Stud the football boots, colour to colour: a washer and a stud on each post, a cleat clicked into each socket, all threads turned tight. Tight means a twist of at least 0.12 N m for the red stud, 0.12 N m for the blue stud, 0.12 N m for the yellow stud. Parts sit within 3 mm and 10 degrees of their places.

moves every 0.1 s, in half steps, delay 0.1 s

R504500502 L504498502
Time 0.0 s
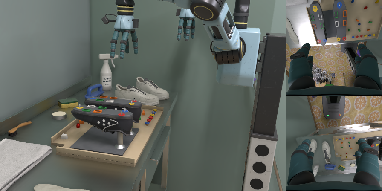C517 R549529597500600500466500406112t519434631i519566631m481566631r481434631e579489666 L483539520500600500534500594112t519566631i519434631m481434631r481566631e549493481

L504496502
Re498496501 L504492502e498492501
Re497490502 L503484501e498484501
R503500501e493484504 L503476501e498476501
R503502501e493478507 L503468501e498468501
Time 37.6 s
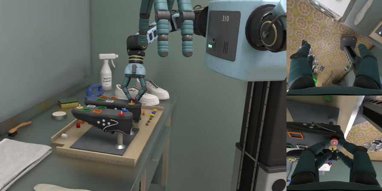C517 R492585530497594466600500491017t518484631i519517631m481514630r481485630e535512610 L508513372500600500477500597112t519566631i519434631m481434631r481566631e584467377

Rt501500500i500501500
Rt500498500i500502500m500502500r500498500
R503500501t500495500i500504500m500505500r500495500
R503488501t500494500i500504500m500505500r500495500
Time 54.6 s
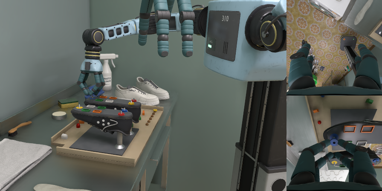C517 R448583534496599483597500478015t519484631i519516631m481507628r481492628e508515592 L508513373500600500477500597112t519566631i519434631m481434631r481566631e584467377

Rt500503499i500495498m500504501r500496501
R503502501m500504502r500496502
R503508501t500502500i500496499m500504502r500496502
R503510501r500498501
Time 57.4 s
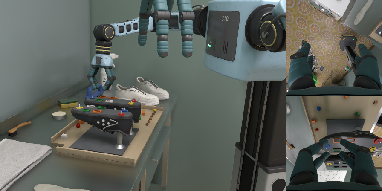C517 R461580547496599484597501477028t519478631i519522631m481521631r481479631e525513605 L508513373500600500477500597112t519566631i519434631m481434631r481566631e584467377

R597548593506500498500r500499500
R596554592
R597556589505500497500
R597560589e593482524
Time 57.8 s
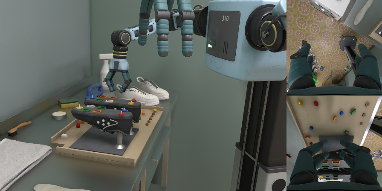C517 R477588563496599486597501478028t519478631i519522631m481522631r481478631e542510612 L508513373500600500477500597112t519566631i519434631m481434631r481566631e584467377

R597562589503500498500e588484515
R594564586504500499500e581486508
R593566584504500499500
R592568582506500498500
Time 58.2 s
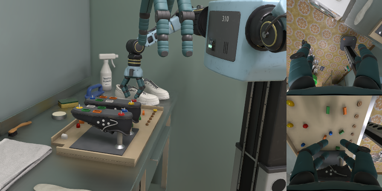C517 R493598578497599488597500478028t519478631i519522631m481522631r481478631e556507614 L508513373500600500477500597112t519566631i519434631m481434631r481566631e584467377

R592568582
R588564576
R582560568504500499500
R570550557e522496497
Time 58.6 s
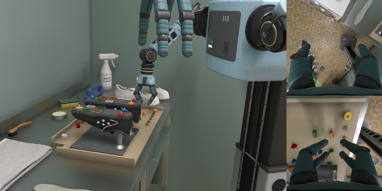C517 R508610591498599490597500478028t519478631i519522631m481522631r481478631e564503614 L508513373500600500477500597112t519566631i519434631m481434631r481566631e584467377

R554538543
R536524529
R520512515
R509506506
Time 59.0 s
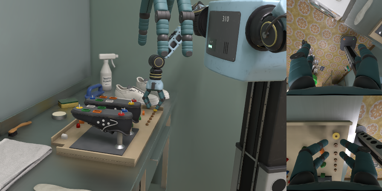C517 R516616598498600492597500478028t519478631i519522631m481522631r481478631e566503614 L508513373500600500477500597112t519566631i519434631m481434631r481566631e584467377

hold
hold
hold
R502506499
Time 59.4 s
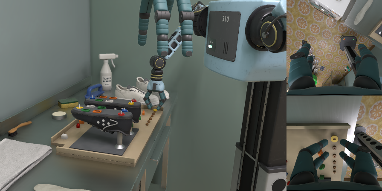C517 R517617598498600492597500478028t519478631i519522631m481522631r481478631e566503614 L508513373500600500477500597112t519566631i519434631m481434631r481566631e584467377

R502514499
R502520499
R503522501
R503518501
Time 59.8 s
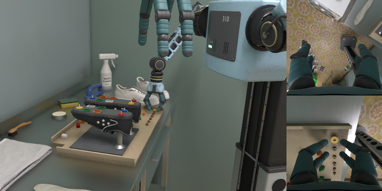C517 R517620598498600492597500478028t519478631i519522631m481522631r481478631e563504614 L508513373500600500477500597112t519566631i519434631m481434631r481566631e584467377

R503514501
hold
hold
hold
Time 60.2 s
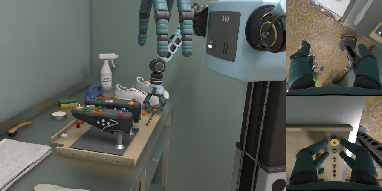C517 R517622598498600492597500478028t519478631i519522631m481522631r481478631e562505614 L508513373500600500477500597112t519566631i519434631m481434631r481566631e584467377

hold
R502500499500498500500t500504500i500495500m500495500r500505500
hold
Rt500504500i500495500m500495500
Ri500495499m500495499r500505499
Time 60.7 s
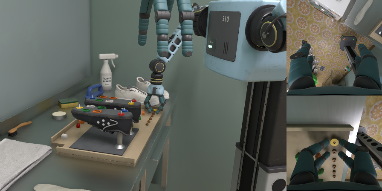C517 R517622598498600492598500478020t519482631i519518631m481517631r481482631e562505614 L508513373500600500477500597112t519566631i519434631m481434631r481566631e584467377

Rt500511496i500482493m500482493r500517493
Rt500503499i500495498m500495498r500505498
Rt500508497i500486495m500489495r500510496
R500496500t500513494i500479490m500487493r500513494
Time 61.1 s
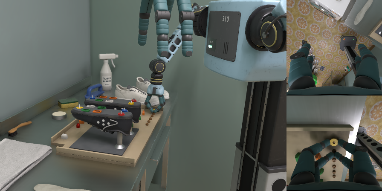C517 R517622598498600492598500478015t519484630i519515630m481507628r481492627e562505614 L508513373500600500477500597112t519566631i519434631m481434631r481566631e584467377

R500488500t500512496i500481492m500489495r500511496
R499478498i500483493m500493498r500506498
R492462488t500509497i500484493m500495498r500505498
R483448475t500508498i500486495m500496499r500503499
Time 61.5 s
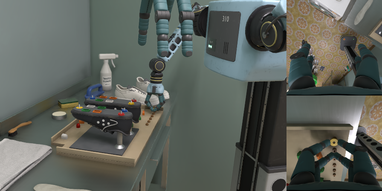C517 R516619598498600492598500478014t519484630i519515630m481505628r481494628e563504614 L508513373500600500477500597112t519566631i519434631m481434631r481566631e584467377

R468434456500502500500t500506498i500489496m500499499r500501499
R454422439t500505499i500492497m500501500r500499500e512498499
R444418424499504498500t500503499i500494498m500503501r500497501
R437418417i500495498m500503501r500496501
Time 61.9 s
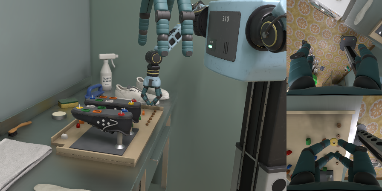C517 R509607589498600492597500477015t519484631i519515631m481507628r481492628e565503614 L508513373500600500477500597112t519566631i519434631m481434631r481566631e584467377

R433422412500504500500t500502499i500496499m500503501r500496501
R428426409498504501500t500503499r500498501
R426430405498506501500t500505499i500492498m500498500r500502500
R425436404t500507498i500489496m500495498r500506498
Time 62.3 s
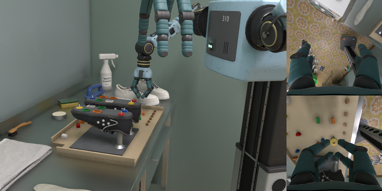C517 R497594574498600492597500475016t519483631i519515631m481509629r481489629e557506614 L508513373500600500477500597112t519566631i519434631m481434631r481566631e584467377

R425442401500504500500
R424446399500504500500t500506498i500490497m500498499r500503499
R420452397498504501500t500504499i500493498m500501501r500499501
R419458395498504501500t500503499i500495498m500503501r500497501
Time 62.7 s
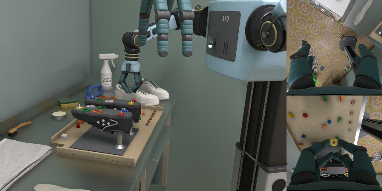C517 R483585558498600492596500472015t519484631i519515631m481507628r481492628e540511612 L508513373500600500477500597112t519566631i519434631m481434631r481566631e584467377

R419464395498506501500i500496499m500504502r500496502
R418470394t500502500e384516439
R420478393498506501500i500497499m500503501r500497501e385508426
R418484394t500501500m500503501r500497501
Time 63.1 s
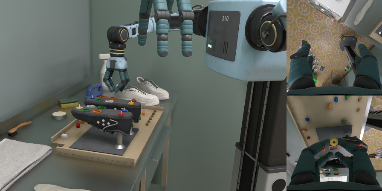C517 R469580540498600492595499470016t519483631i519516631m481510630r481488630e520514602 L508513373500600500477500597112t519566631i519434631m481434631r481566631e584467377

R418490394499504503500i500497499
R418498394499504503500i500498499
R418504394499504503500
R419512395499504503500m500501500r500499500
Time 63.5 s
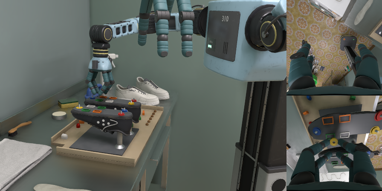C517 R455579522498600492594499467017t519483631i519516631m481512630r481486631e503515586 L508513373500600500477500597112t519566631i519434631m481434631r481566631e584467377

R426516405
R437518417499502503500
R451516439499502503500
R465514456
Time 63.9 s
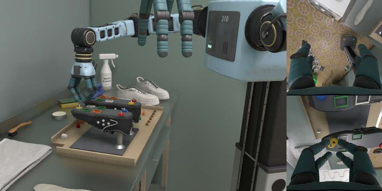C517 R443582507498600492594499466017t519483631i519516631m481513630r481486631e495518569 L508514372500600500477500597112t519566631i519434631m481434631r481566631e584467377

R480508477
R492504491
hold
hold
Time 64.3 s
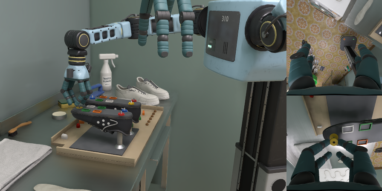C517 R441583504497600492594500465017t519483631i519516631m481513630r481486631e493519565 L508513372500600500477500597112t519566631i519434631m481434631r481566631e584467377

hold
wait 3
R501500504
R502500506
hold
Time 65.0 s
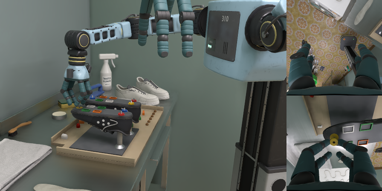C517 R440583504497600492594500466017t519483631i519516631m481513630r481486631e493519565 L508513372500600500477500597112t519566631i519434631m481434631r481566631e584467377

hold
hold
R503502501
R504506499
R504510499
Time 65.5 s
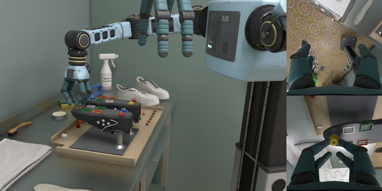C517 R440583504497600492594500466017t519483631i519516631m481513630r481486631e493519565 L508513372500600500477500597112t519566631i519434631m481434631r481566631e584467377

R503510501
R503508501
R501508502
R502506503
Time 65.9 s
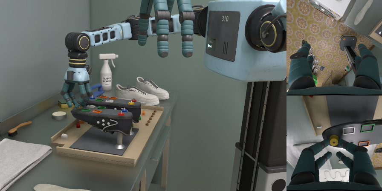C517 R441585504497600492594500466017t519483631i519516631m481513630r481486631e493520565 L508513372500600500477500597112t519566631i519434631m481434631r481566631e584467377

R502506503
hold
hold
hold
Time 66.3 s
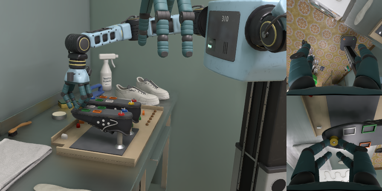C517 R441586504497600492594500466017t519483631i519516631m481513630r481486631e493520565 L508513372500600500477500597112t519566631i519434631m481434631r481566631e584467377

hold
Rt500501500i500499500
Rt500500501i500500501
Rt500498500i500502500m500502500r500498500
R503496501t500496500i500504500m500505500r500495500
R503484501m500504500
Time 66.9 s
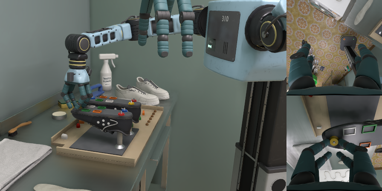C517 R441586504497600492594500465021t519481632i519518631m481515630r481484631e493520565 L508513372500600500477500597112t519566631i519434631m481434631r481566631e584467377

R503470508m500505500r500496500e497480502
R504460534e506478527
R505458564497500499500t500500499m500503500e516478552
R506460598496500501500
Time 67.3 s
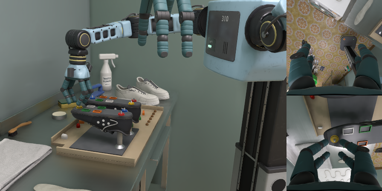C517 R441581508497600492594500466025t519479631i519521631m481519630r481480631e494517569 L508514372500600500477500597112t519566631i519434631m481434631r481566631e584467377

R507462621494500502500m500501501
R507470635492500503500r500499500
R508478640492500503500
R508492640492500503500
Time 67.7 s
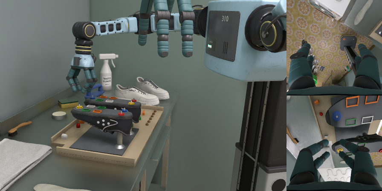C517 R442575529495599487594500465025t519479631i519521631m481520631r481480631e503515586 L508513373500600500477500597112t519566631i519434631m481434631r481566631e584467377

R508506637492500503500
R508530630492500503500
R509556620492500503500
R506584602492500503500e535512530
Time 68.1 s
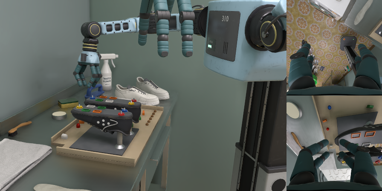C517 R443579551493598482594500466025t519479631i519521631m481520631r481479631e513516597 L508513373500600500477500597112t519566631i519434631m481434631r481566631e584467377

R506606580492500503500e520516515
R504620560492500503500
R505626540
R504618524495500503500
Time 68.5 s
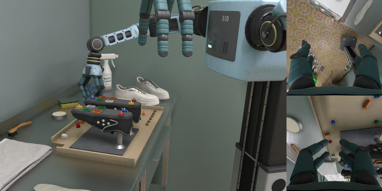C517 R443598562493597477594499466025t519479631i519521631m481520631r481479631e516520599 L508513373500600500477500597112t519566631i519434631m481434631r481566631e584467377

R505604514
R504582507
R504562502
R504538499498502501500
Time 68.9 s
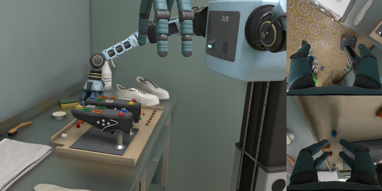C517 R444614564492597476594499466025t519479631i519521631m481520631r481479631e514525596 L508513373500600500477500597112t519566631i519434631m481434631r481566631e584467377

R502518499
hold
hold
hold
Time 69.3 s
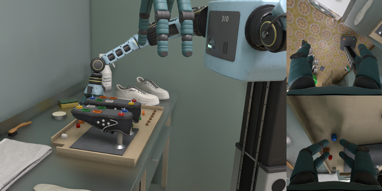C517 R443616564491597475594499465025t519479631i519521631m481520631r481479631e514527595 L508513373500600500477500597112t519566631i519434631m481434631r481566631e584467377

hold
hold
R502498499
R502496499
hold
R502498499
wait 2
R502506499t500501500i500495499m500495499r500503500
R502514499501498502500t500507498i500487496m500487496r500512497
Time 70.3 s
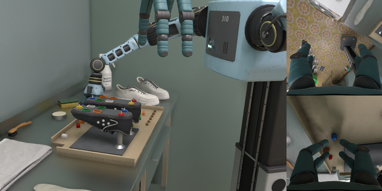C517 R443616563491597475594499465025t519479631i519521631m481520631r481479631e514527595 L508513373500600500477500597112t519566631i519434631m481434631r481566631e584467377

R503520501t500503499i500494498m500494498r500504499
R503522501t500500501i500503501m500503501r500498501
R503520501
R502514499
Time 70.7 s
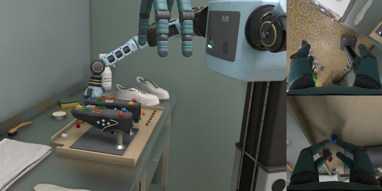C517 R443620563491597476594500466017t519482631i519515630m481515630r481483630e513528593 L508513373500600500477500597112t519566631i519434631m481434631r481566631e584467377

hold
R503502501i500501500
hold
hold
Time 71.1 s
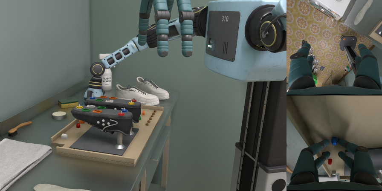C517 R443621563491597476594500466021t519481631i519519631m481518631r481481631e513529593 L508513373500600500477500597112t519566631i519434631m481434631r481566631e584467377

hold
hold
R501500502
hold
hold
R503500501
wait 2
Rt500505500i500495500m500495500r500505500
R504500502t500513496i500482493m500481493r500519493
Rt500525488i500465480m500464479r500535480
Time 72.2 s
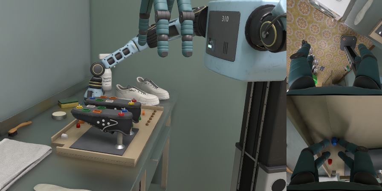C517 R443621563491597476594500466013t518485631i519515630m481513630r481487630e513529593 L508513373500600500477500597112t519566631i519434631m481434631r481566631e584467377

R503500501500502500500t500526485i500462475m500463475r500536475
Rt500519490i500471483m500479487r500521487
Rt500512495i500479490m500488494r500512494
Rt500506498i500488496m500497499r500504499
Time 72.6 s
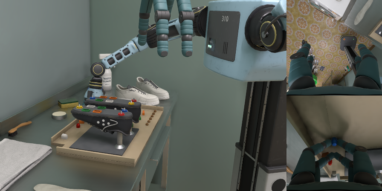C517 R443621564491597476594500465011t518487630i519514630m481505627r481494627e513529593 L508513373500600500477500597112t519566631i519434631m481434631r481566631e584467377

R503496501t500504499i500492497m500500501r500500501
R503490501m500499500r500501500
R503478501500498500500
R502460499500494500500i500492497m500499499r500501499
R502442496500488500500t500504499i500493498
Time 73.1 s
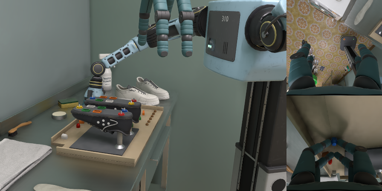C517 R444619564491597476594500466012t518486630i519514630m481506628r481493628e513528594 L508513373500600500477500597112t519566631i519434631m481434631r481566631e584467377

R502422492500480500500m500500499r500500499
R504408488500470500500m500499500r500501500e501466512
R505402482499462498500t500506498i500490496m500497499r500503499e498464508
R508402476499456498500t500508497i500488495m500495498r500505498
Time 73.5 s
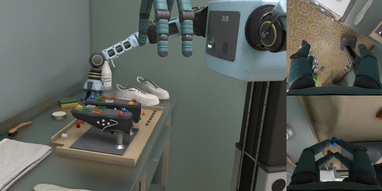C517 R444606562494597475597501478013t518485631i519514631m481507628r481492628e515522597 L508513373500600500477500597112t519566631i519434631m481434631r481566631e584467377

R509404470499454498500t500509497i500486494m500494497r500507497
R511408463500454500500i500485494m500493497r500507497
R513412455500454500500t500510496i500484493m500492496r500508496
R517420447500454500500i500485493
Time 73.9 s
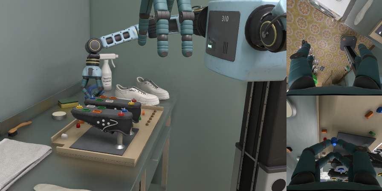C517 R445591557501597474600500503012t518486630i519514630m481506628r481494628e514518597 L508513373500600500477500597112t519566631i519434631m481434631r481566631e584467377

R520430433499454498500t500509496i500486494m500494497r500506497
R523444424499456498500t500508497
R524466418499460498500
R522486422500466500500
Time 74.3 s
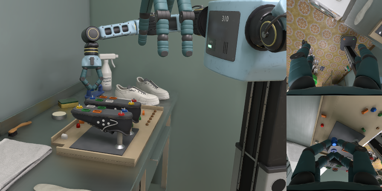C517 R448580546507597475596500529012t518486630i519514630m481506628r481494628e511517595 L508513373500600500477500597112t519566631i519434631m481434631r481566631e584467377

R519504436500478500500t500506498i500490496m500498499r500502499
R515512454500488500500t500503499i500494498m500502501r500498501e481502479
R510512472
hold
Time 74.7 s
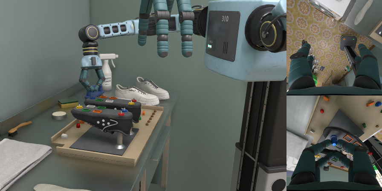C517 R451580536511597477591500541013t518485630i519514630m481507628r481492628e508517591 L508513372500600500477500597112t519566631i519434631m481434631r481566631e584467377

Rt500504499m500499500r500501500
hold
R503498501
hold
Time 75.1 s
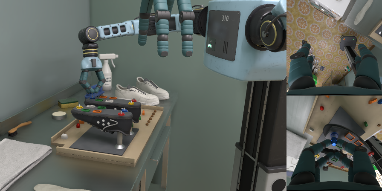C517 R451581535511597477591500541013t518485631i519514630m481507629r481492629e508517591 L508513373500600500477500597112t519566631i519434631m481434631r481566631e584467377

R503500501m500501500r500499500
R503506501500498500500i500494498
R503510501
R503512501
R503510501
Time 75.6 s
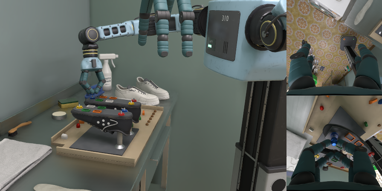C517 R451582534511597477591500542013t518485631i519514630m481508629r481491629e507518591 L508513373500600500477500597112t519566631i519434631m481434631r481566631e584467377

R504510502
R504510502
R503508501
R503506501
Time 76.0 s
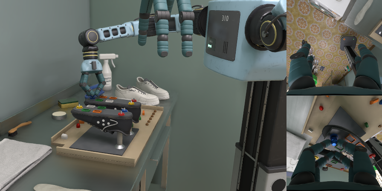C517 R451584535511597477591500542013t518485631i519514630m481508629r481491629e507518591 L508513373500600500477500597112t519566631i519434631m481434631r481566631e584467377

R503504501
Rt500505498i500493497m500498499r500502499
Rt500506498i500491497m500496499r500503499
Rt500507498i500489496m500495498r500505498
Rt500509497i500486495m500493497r500507497
Rt500512495i500482492m500489494r500511494
Rt500519491i500472485m500480488r500520488
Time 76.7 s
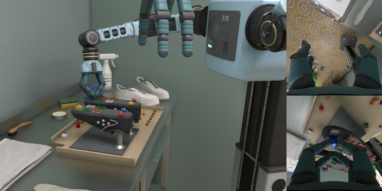C517 R451584535511597477591500542011t518486630i519513630m481505628r481494628e507518591 L508513373500600500477500597112t519566631i519434631m481434631r481566631e584467377

R501502502498506501500i500471484m500479487r500521488
R497502499500542500500t500521490i500469482m500478486r500522486
R492500498500584500500
R487500499500616500500
R487500502497630499500e520492523
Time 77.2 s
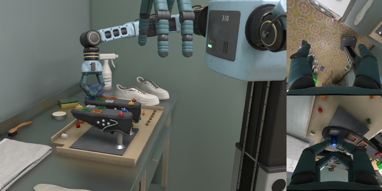C517 R450584534504597475599500516010t518487630i519513630m481505627r481495627e510518593 L508513372500600500477500597112t519566631i519434631m481434631r481566631e584467377

R486500505497634499500e518492519
R486502507498634501500e511492512
R488502511498634501500
R491500511498634501500
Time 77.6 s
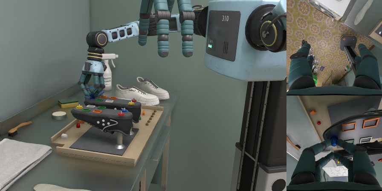C517 R447584535485597479582500443010t518487630i519513630m481505627r481494627e512517596 L508513372500600500477500597112t519566631i519434631m481434631r481566631e584467377

R493500514498634501500
R496502515500634500500
R498502516500634500500
R501502516500636500500t500519491i500470483m500479487r500521487e475504474
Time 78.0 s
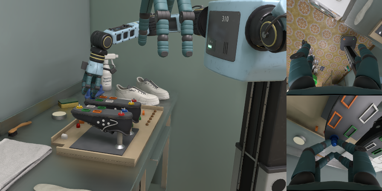C517 R445584538475597495519500402010t518487630i519513630m481505627r481494627e511518594 L508513373500600500477500597112t519566631i519434631m481434631r481566631e584467377

R504502517500636500500e471504469
R507500517500634500500e468502464
R510502515501634502500e471506464
R513502513503634501500
